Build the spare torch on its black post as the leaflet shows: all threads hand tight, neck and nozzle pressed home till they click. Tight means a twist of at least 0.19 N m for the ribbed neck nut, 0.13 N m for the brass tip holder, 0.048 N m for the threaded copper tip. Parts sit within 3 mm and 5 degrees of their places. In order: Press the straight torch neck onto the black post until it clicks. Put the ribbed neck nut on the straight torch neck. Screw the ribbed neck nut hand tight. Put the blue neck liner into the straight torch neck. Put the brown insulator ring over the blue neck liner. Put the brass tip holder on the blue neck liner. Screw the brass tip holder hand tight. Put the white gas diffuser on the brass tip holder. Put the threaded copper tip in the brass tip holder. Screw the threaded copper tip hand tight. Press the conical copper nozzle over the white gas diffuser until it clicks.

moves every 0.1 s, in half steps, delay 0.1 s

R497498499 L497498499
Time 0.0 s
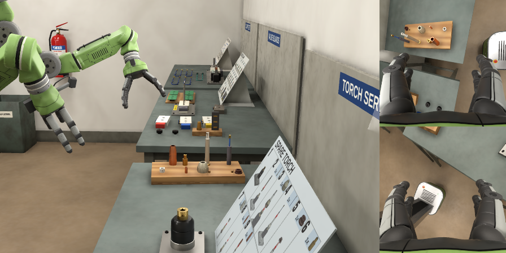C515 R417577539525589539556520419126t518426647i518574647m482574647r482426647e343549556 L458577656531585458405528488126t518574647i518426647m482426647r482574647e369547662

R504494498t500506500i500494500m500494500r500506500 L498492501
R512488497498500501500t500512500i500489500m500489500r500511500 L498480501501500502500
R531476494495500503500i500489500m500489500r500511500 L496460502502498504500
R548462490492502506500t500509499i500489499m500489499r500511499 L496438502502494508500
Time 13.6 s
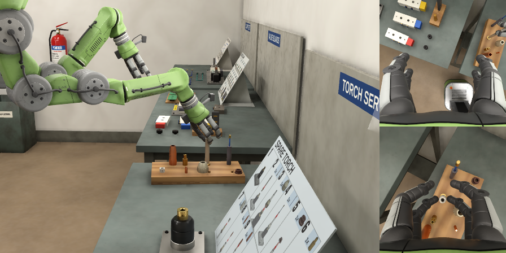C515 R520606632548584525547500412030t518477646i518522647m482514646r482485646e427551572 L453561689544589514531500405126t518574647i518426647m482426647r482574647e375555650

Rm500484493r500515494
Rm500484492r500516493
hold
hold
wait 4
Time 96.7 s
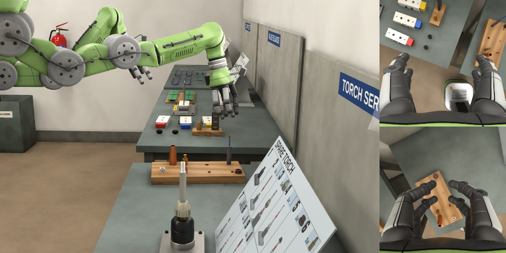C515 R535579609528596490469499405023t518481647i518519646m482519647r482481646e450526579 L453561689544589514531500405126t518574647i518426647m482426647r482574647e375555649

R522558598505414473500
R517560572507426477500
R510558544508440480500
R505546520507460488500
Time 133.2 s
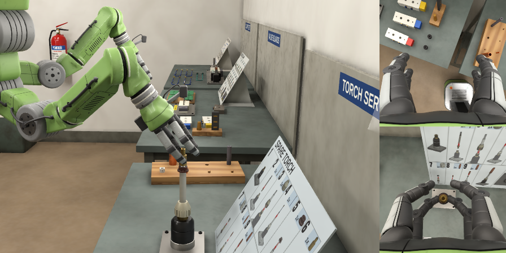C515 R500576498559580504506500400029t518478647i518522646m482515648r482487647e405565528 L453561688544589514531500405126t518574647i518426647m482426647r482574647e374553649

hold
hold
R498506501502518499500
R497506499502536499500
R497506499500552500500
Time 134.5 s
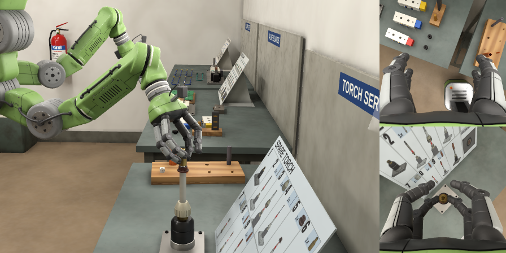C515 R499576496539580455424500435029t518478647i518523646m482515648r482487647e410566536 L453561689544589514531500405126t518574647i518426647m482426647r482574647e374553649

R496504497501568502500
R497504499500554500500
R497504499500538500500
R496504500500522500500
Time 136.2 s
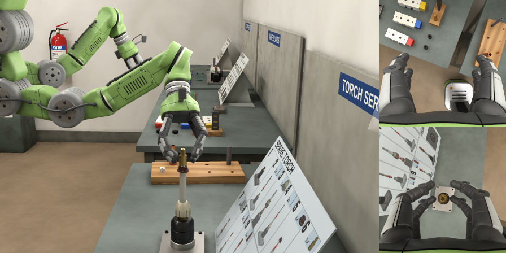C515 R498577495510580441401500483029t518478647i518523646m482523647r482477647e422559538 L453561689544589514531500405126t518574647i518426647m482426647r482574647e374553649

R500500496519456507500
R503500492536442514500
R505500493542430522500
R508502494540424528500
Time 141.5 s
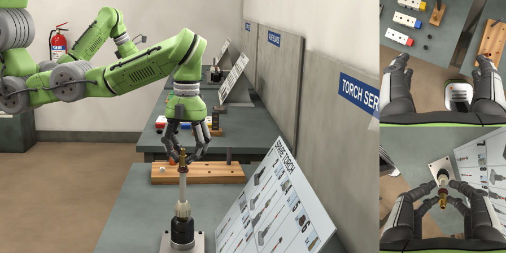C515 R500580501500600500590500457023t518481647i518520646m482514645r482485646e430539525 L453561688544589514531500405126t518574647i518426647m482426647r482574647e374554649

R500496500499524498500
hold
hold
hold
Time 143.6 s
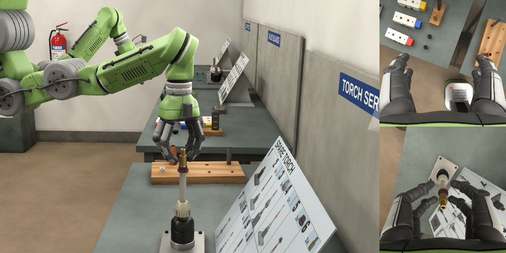C515 R495579501500600500582500557030t518477647i518523646m482520646r482480646e425538526 L453561688544589514531500405126t518574647i518426647m482426647r482574647e374554649

R489500485500384500500m500502500e497502495
R492498484500384500500r500499500e502498495
R497498484498384501500m500501500e504496494
R500498482498384501500e505496493
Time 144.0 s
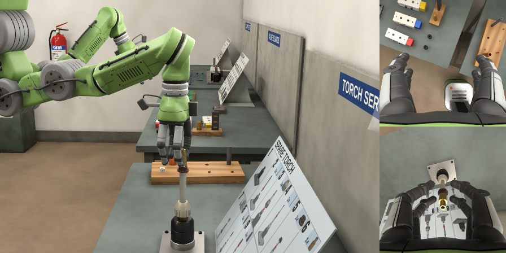C515 R493579498500600501515499599030t518477647i518523646m482522646r482478646e424538525 L453561688544589514531500405126t518574647i518426647m482426647r482574647e374554649

R504498485500382500500e509496491
R507498486500382500500e509496491
R509498487499384498500e512494492
R511498490499384498500e513494494
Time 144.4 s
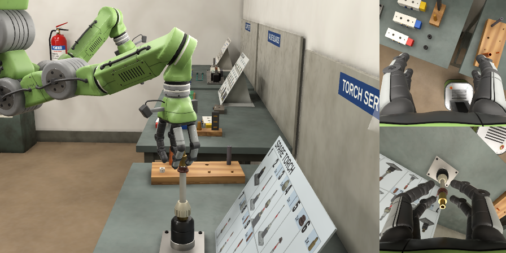C515 R494579495500600500437499578030t518477647i518523646m482523646r482478646e426537523 L453561688544589514531500405126t518574647i518426647m482426647r482574647e374554649

R513498494500384500500e515498495
R514498498500384500500e515496495
R515498499499384498500e516496497
R515496504499384498500e513496498
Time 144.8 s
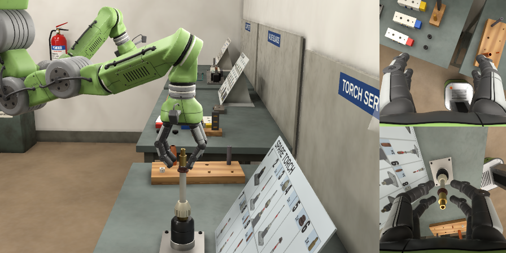C515 R497579493499600500400499507030t518477647i518523646m482523646r482477646e429536522 L453561688544589514531500405126t518574647i518426647m482426647r482574647e374554649

R512498507500384500500e512500501
R512496512502384499500e512498501
R509498514502392499500e508500503
R506498513499404498500
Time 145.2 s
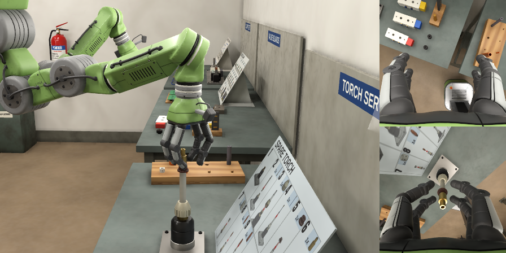C515 R501579494499600500427500432030t518477647i518523646m482523646r482477646e431535522 L453561688544589514531500405126t518574647i518426647m482426647r482574647e374554649

R503498510499428498500
R499498507500454500500
R498498505500478500500e501502502
hold
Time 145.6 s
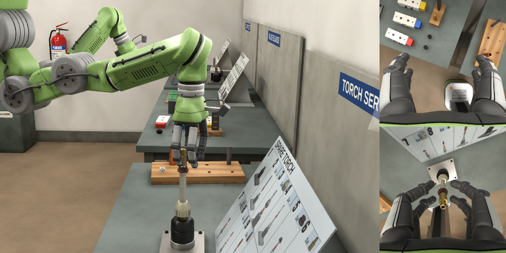C515 R502579496500600500471500404030t518477647i518523646m482523646r482477646e431533523 L453561688544589514531500405126t518574647i518426647m482426647r482574647e374554649

hold
hold
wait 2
R497498499
R497500499
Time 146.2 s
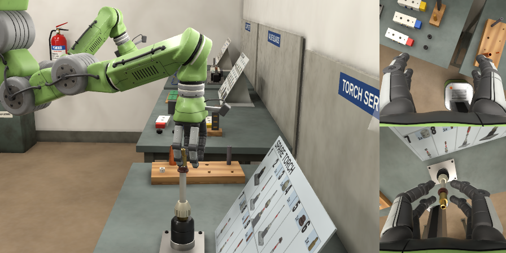C515 R502579497500600500475500403030t518477647i518523646m482523646r482477646e431534523 L453561688544589514531500405126t518574647i518426647m482426647r482574647e374554649

hold
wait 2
Rt500504500i500497500m500488499r500512499
Rm500485497r500514497
Rt500503500i500497500m500485496r500514496
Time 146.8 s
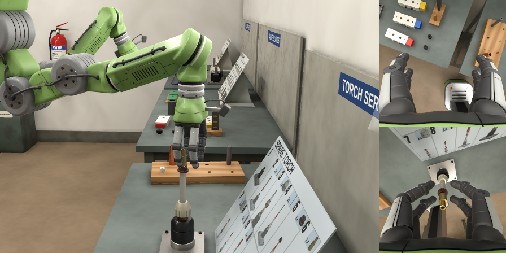C515 R502580496500600500474500403029t518478647i518523646m482521646r482479646e432534523 L453561688544589514531500405126t518574647i518426647m482426647r482574647e374554649

Rm500485495r500515495
Rm500483492r500517493
Rr500516493
hold
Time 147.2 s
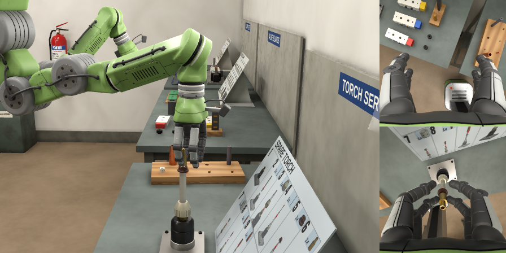C515 R502580496500600500474500403024t518481647i518520646m482514646r482486645e431534523 L453561688544589514531500405126t518574647i518426647m482426647r482574647e374554649

Rm500484493
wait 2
R497496499500518500500
R496496495500540500500
R491496491500572500500
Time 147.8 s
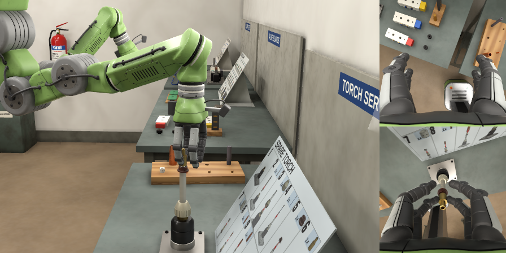C515 R502580496500600500471500404023t518481647i518520646m482514645r482486645e432534523 L453561688544589514531500405126t518574647i518426647m482426647r482574647e374554649

R488496488500598500500
R484498490500612500500
R482498491500614500500e492512497
R480498496500616500500e489504501
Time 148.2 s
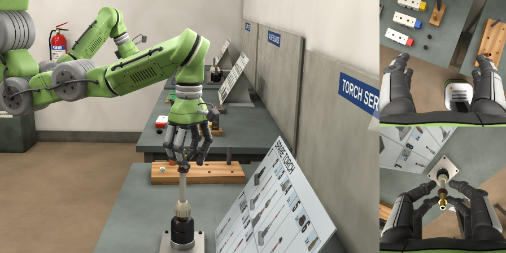C515 R500580494500600500420500439023t518481647i518520646m482514645r482486645e431538521 L453561688544589514531500405126t518574647i518426647m482426647r482574647e374554649

R479498499500616500500e487500502
R479496501500616500500e487502504
R480498505500616500500e489502505
R482498509500616500500e490502507
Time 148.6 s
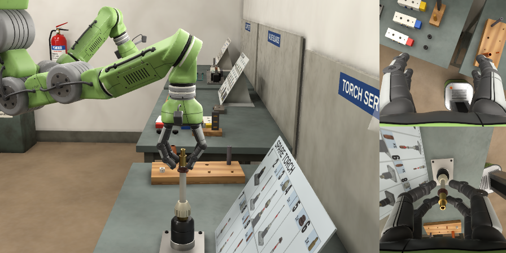C515 R497580493500600500401500516023t518481647i518520646m482514645r482486645e428539522 L453561688544589514531500405126t518574647i518426647m482426647r482574647e374554649

R484496512501616502500e490502507
R485496514501616502500e493504508
R488498517501616502500e493506508
R493498517500616500500e495504509
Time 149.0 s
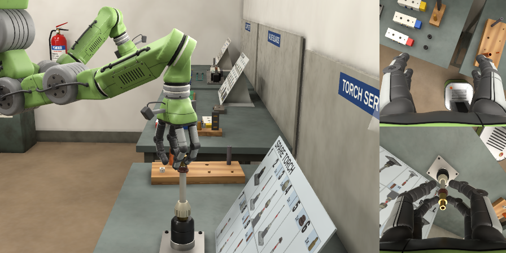C515 R494580495500600500445500583023t518481647i518520646m482514645r482486645e426540523 L453561688544589514531500405126t518574647i518426647m482426647r482574647e374554649

R495498518500618500500e497504508
R498496519500616500500e502504508
R502498519500616500500e505502506
R508498516500616500500e507498505
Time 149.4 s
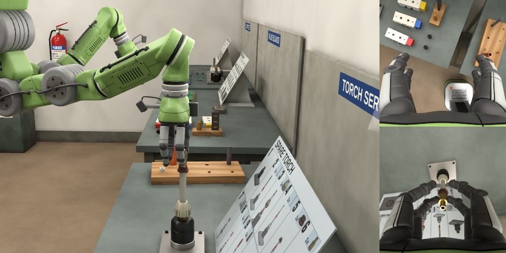C515 R493580499500600500524500597023t518481647i518520646m482514645r482486645e425541525 L453561688544589514531500405126t518574647i518426647m482426647r482574647e374554649

R509496514502616499500e508494503
R510496511502616499500e510492502
R513498509500618500500e513492500
R513498505500618500500e515492499
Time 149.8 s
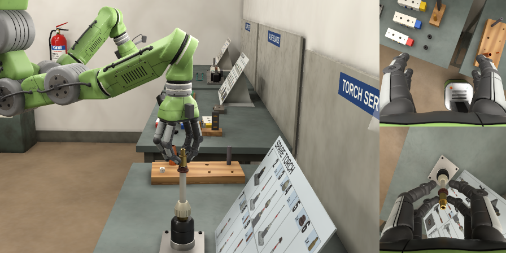C515 R495580501500600500587500549023t518481647i518520646m482514645r482486645e426541526 L453561688544589514531500405126t518574647i518426647m482426647r482574647e374554649

R514498502500616500500e514494498
R513498498499608498500e515496495
R512498497499596498500e512498497
R507498497499572498500e511498495
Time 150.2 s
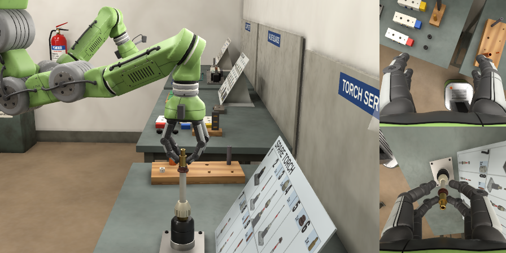C515 R499580502499600500596501471023t518481647i518520646m482514645r482486645e429539525 L453561688544589514531500405126t518574647i518426647m482426647r482574647e374554649

R503498496500546500500e505498497
R499496498500522500500
hold
R496498502499502498500
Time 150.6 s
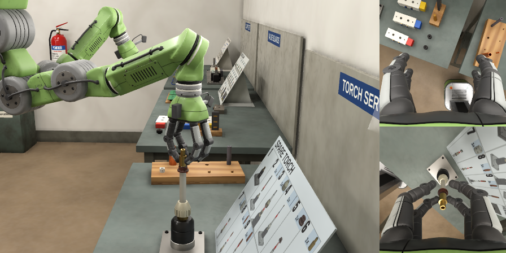C515 R500580501499600500579501438023t518481647i518520646m482514645r482486645e430538525 L453561688544589514531500405126t518574647i518426647m482426647r482574647e374554649

hold
hold
Rm500488495r500512495
R496496502500496500500m500496499r500504499
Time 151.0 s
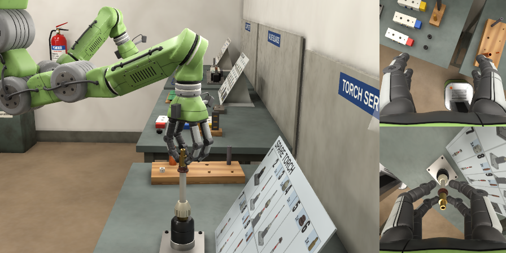C515 R500580501500600500578500438023t518481647i518520646m482514645r482486645e430539525 L453561688544589514531500405126t518574647i518426647m482426647r482574647e374554649

R495496503500482500500i500501500m500501500r500499500
R493498503500460500500t500498500i500502500m500501500
R487498506500430500500t500497500i500503500m500502500r500498500
R483498506500404500500t500496500i500503500m500502500r500498500
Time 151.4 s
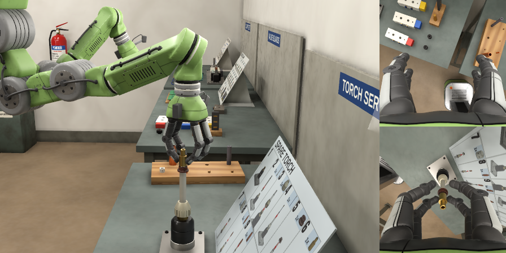C515 R500580501500600500589500454025t518480647i518521646m482516646r482484646e429538525 L453561688544589514531500405126t518574647i518426647m482426647r482574647e374554649

R479498503500388500500t500498500m500502500r500498500e485496505
R479498499500384500500i500501500e486502502
R480498496500384500500m500502500r500498500e489506501
R483498493500384500500m500504500r500496500e491504500
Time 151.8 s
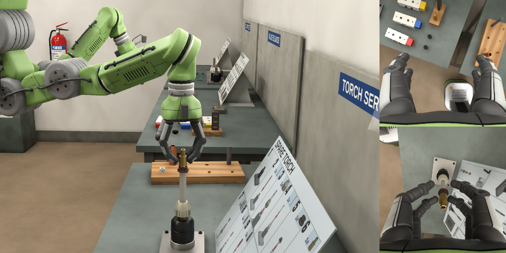C515 R496580502501600500596499530030t518477647i518523646m482518646r482482646e426538526 L453561688544589514531500405126t518574647i518426647m482426647r482574647e374554649

R484500490500384500500r500496501e495506498
R486498489500384500500m500503501e496504495
R489498485498384501500m500502501r500498501e498500496
R492498484498384501500e502496495
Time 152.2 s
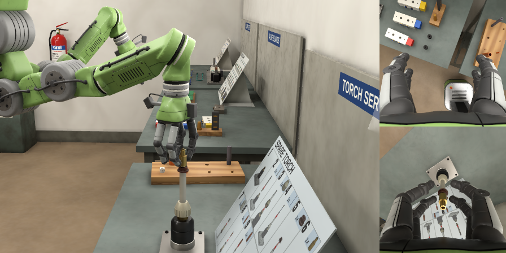C515 R494580500501600500544499590030t518477647i518523646m482522646r482478646e424539525 L453561688544589514531500405126t518574647i518426647m482426647r482574647e374554649

R496500482498384501500r500499500e505496493
R499500483500384500500e507496492
R504498485500382500500e509496491
R507496486500384500500e512494492
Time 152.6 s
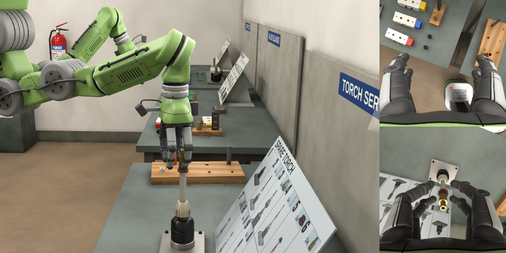C515 R493580496500600500464500593030t518477647i518523646m482522647r482478647e424538524 L453561688544589514531500405126t518574647i518426647m482426647r482574647e374554649

R510498489500384500500e514496491
R511498490499384498500e514496493
R513498494499384498500e515496495
R513496496499384498500e515494495
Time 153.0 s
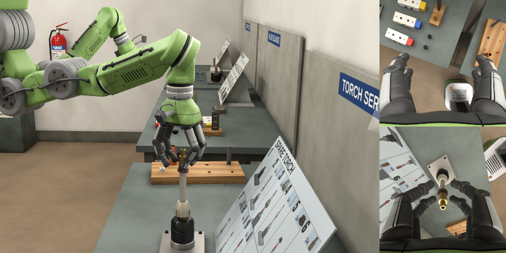C515 R496580493500600500407500537030t518477647i518523646m482522647r482477647e427537522 L453561688544589514531500405126t518574647i518426647m482426647r482574647e374554649

R514498502499384498500e514494498
R515498504499382498500e515496499
R512500507500384500500e513500500
R511498510500386500500e512502503
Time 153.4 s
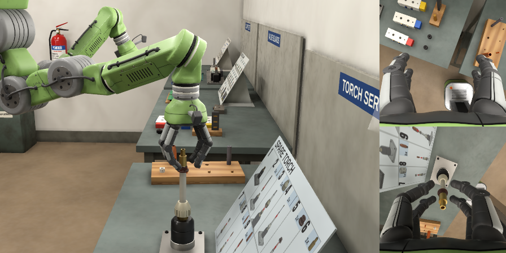C515 R500580493500600500410500457030t518477647i518523646m482522647r482477647e430535522 L453561688544589514531500405126t518574647i518426647m482426647r482574647e374554649

R509498514499392498500e509500505
R506496513499402498500e504498505
R503496510500428500500e504500503
R501498506500454500500
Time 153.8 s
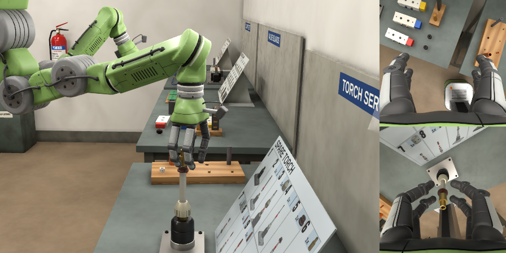C515 R502580496500600500461500408030t518477647i518523646m482522647r482477647e431535522 L453561688544589514531500405126t518574647i518426647m482426647r482574647e374554649

R500498504502478499500
hold
hold
hold
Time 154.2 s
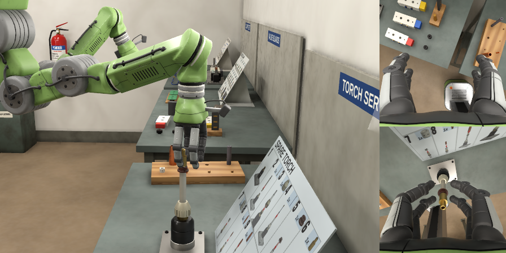C515 R502580496500600501475501403030t518477647i518523646m482522647r482477647e432535522 L453561688544589514531500405126t518574647i518426647m482426647r482574647e374554649

Rt500504500i500496500m500487498r500513498
Rm500485496r500515496
Rt500503500i500497500m500485496r500515496
Rm500484494r500515495
Rm500483493r500516493
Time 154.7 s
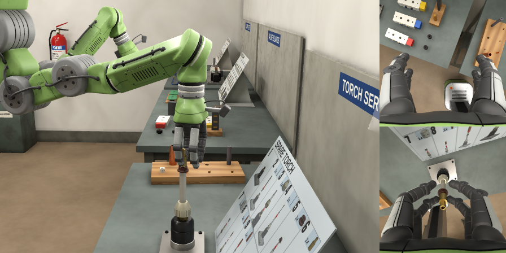C515 R502580496500600501475501403023t518481647i518520646m482515646r482485645e432535522 L453561688544589514531500405126t518574647i518426647m482426647r482574647e374554649

hold
hold
hold
hold
R495498498500518500500
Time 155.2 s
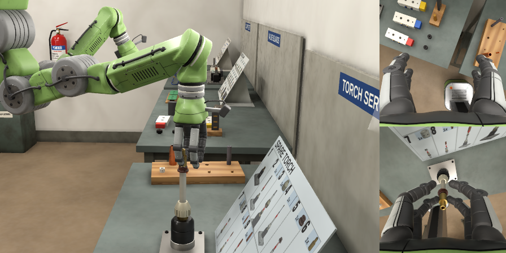C515 R502580496500600501474501403023t518481647i518520646m482514646r482486645e432535522 L453561688544589514531500405126t518574647i518426647m482426647r482574647e374554649

R493498495500540500500
R491498491500572500500
R488498488498596501500
R484498490498612501500e495514498
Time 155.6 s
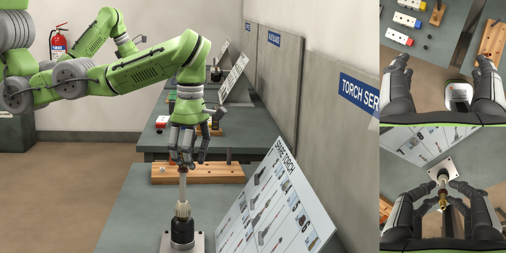C515 R501580495500600501442501419023t518481647i518520646m482514646r482486645e432537522 L453561688544589514531500405126t518574647i518426647m482426647r482574647e374554649

R483498493500616500500e492506497
R480498496500616500500e489502501
R479498499500616500500e487504502
R479498501500616500500e488504503
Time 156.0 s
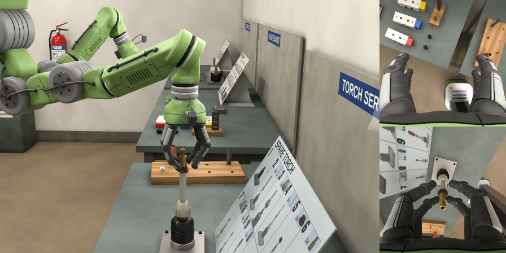C515 R498580493500600500401500486023t518481647i518520646m482514646r482486645e430539521 L453561688544589514531500405126t518574647i518426647m482426647r482574647e374554649

R480498505500616500500e488504503
R482498509500616500500e489502505
R484498512500616500500e490504507
R485498516500616500500e493506508
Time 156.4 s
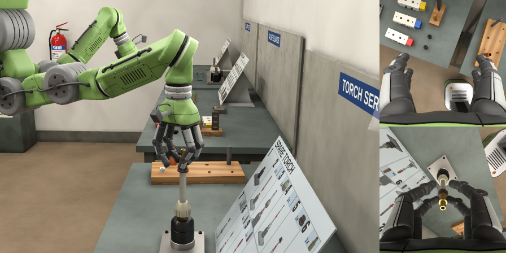C515 R495580494501600500422501563023t518481647i518520646m482514646r482486645e427540522 L453561688544589514531500405126t518574647i518426647m482426647r482574647e374554649

R488498517501616502500e495506507
R493498519501616502500e497504508
R496498520500616500500e497504508
R500498518500616500500e499502507
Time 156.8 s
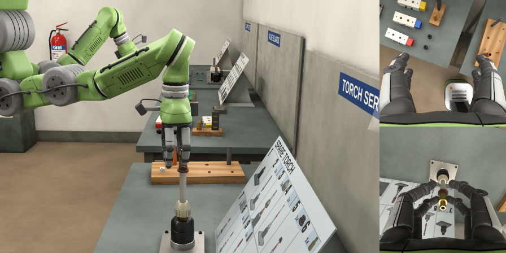C515 R493580497500600500493500600023t518481647i518520646m482514646r482486645e425541524 L453561688544589514531500405126t518574647i518426647m482426647r482574647e374554649

R501498517502616499500e503500505
R508498516502616499500e506498504
R509498514500616500500e509496505
R512498512500616500500e511496504
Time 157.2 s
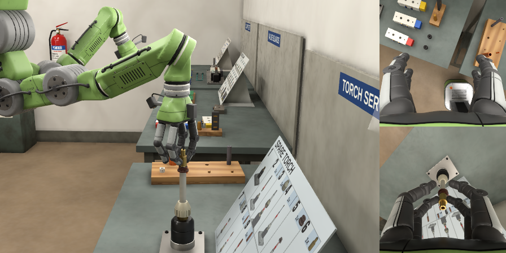C515 R494580501500600500568500573023t518481647i518520646m482514645r482486645e425541525 L453561688544589514531500405126t518574647i518426647m482426647r482574647e374554649

R513498509500616500500e512494501
R513498505502618499500e514494498
R516498501502616499500e514494498
R514498498499608498500e514494498
